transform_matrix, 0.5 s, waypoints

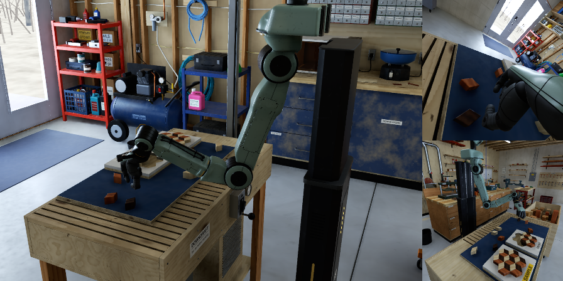R 585 134 78, 1 -1 -100, 83 -55 1, 22, tips 22 28 129, 22 84 131, 8 52 89, -14 48 80. Base. Camera -304 1361 827, 39 -85 -36, -91 -41 0
matrix: 0.555 0.832 0.007 0.585 0.832 -0.554 -0.009 0.134 -0.003 0.010 -1.000 0.078; gripper: 0.022; thumb: 0.022 0.028 0.129; index: 0.022 0.084 0.131; middle: 0.008 0.052 0.089; ring: -0.014 0.048 0.080
base: 0.000 0.000 0.000

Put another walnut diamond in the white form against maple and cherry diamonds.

matrix: 0.553 0.833 -0.002 0.562 0.833 -0.553 -0.002 0.186 -0.003 0.000 -1.000 0.053; ring: -0.014 0.048 0.079
